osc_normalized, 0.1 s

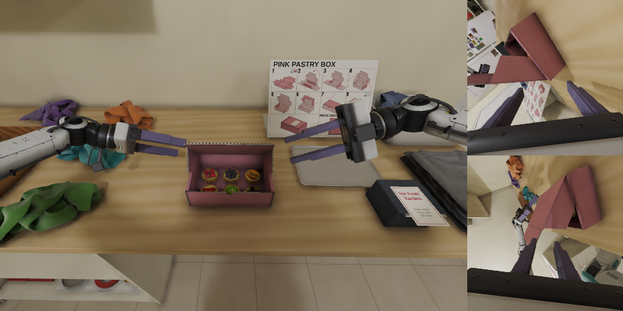R 494 -136 204, -6 94 -34, -52 -32 -79, 40. L 603 179 111, 22 -88 -41, 45 47 -76, 100. Base. Camera 152 1 506, 73 1 -69, 1 -100 0

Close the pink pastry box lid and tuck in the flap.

[0.006, 0.005, 0.004, 0.091, 0.056, 0.000, 0.30, 0.039, 0.004, -0.029, -0.066, 0.011, -0.044, -0.56, 0.000, 0.000, 0.000]
